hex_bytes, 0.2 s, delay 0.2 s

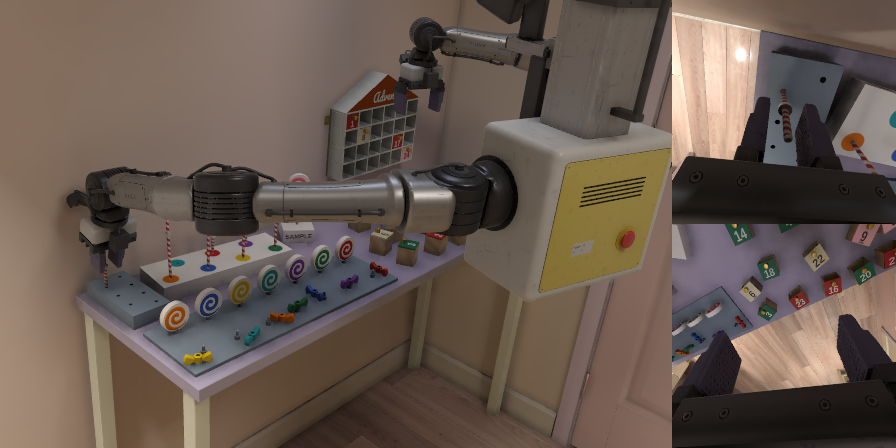R 230 416 1660, 0 100 0, 87 0 50, 94. L -413 667 1235, -16 98 15, 68 0 74, 28. Base. Camera 764, 3 41 91, 100 -7 0

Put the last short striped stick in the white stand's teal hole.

800800800800800800000800800800800800800EFD800800800
